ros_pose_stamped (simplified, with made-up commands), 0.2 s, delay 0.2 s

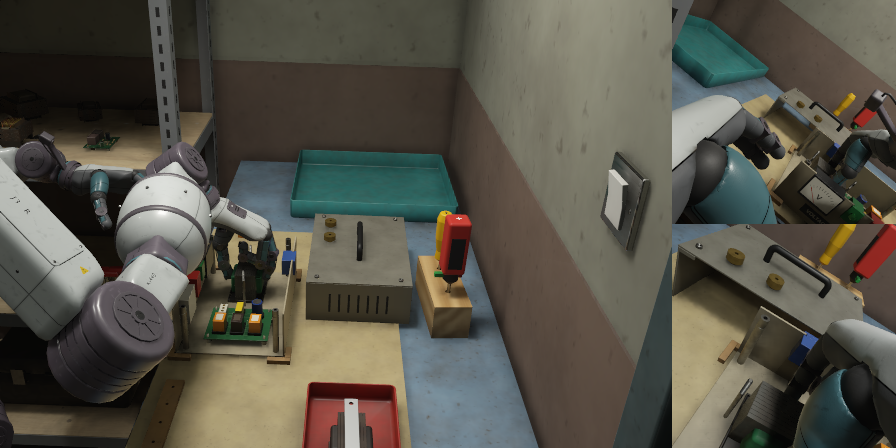R 562 -171 866, 2 4 -100, 83 -56 -1, 33, tips 21 22 153, 21 95 154, 9 55 80. L 417 45 936, 7 -92 -39, -100 -7 0, 105, tips 21 5 153, 30 -121 155, 6 -121 154. Base. Camera 76 -1203 1549, 50 74 -45, 84 -54 3
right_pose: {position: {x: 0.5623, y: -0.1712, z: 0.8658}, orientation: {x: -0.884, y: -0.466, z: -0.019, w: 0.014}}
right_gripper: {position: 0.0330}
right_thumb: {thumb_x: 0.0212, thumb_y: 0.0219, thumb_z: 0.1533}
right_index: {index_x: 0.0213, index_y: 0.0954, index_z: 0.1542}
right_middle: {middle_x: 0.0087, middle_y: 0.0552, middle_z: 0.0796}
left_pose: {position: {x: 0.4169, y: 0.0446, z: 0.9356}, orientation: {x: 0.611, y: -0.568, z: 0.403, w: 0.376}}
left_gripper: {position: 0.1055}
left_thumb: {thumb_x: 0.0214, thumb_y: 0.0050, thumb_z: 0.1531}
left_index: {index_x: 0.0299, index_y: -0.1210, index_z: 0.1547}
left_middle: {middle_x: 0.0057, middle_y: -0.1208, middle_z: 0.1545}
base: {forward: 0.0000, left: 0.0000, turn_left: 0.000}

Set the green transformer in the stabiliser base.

right_pose: {position: {x: 0.5613, y: -0.1711, z: 0.8628}, orientation: {x: -0.884, y: -0.466, z: -0.020, w: 0.014}}
right_gripper: {position: 0.0177}
right_thumb: {thumb_x: 0.0243, thumb_y: 0.0576, thumb_z: 0.1440}
right_index: {index_x: 0.0262, index_y: 0.0608, index_z: 0.1452}
right_middle: {middle_x: 0.0087, middle_y: 0.0552, middle_z: 0.0795}
left_pose: {position: {x: 0.4162, y: 0.0448, z: 0.9360}, orientation: {x: 0.611, y: -0.568, z: 0.404, w: 0.376}}
left_thumb: {thumb_x: 0.0215, thumb_y: 0.0046, thumb_z: 0.1532}
left_middle: {middle_x: 0.0057, middle_y: -0.1210, middle_z: 0.1545}
base: {forward: -0.0001, left: 0.0001, turn_left: 0.000}
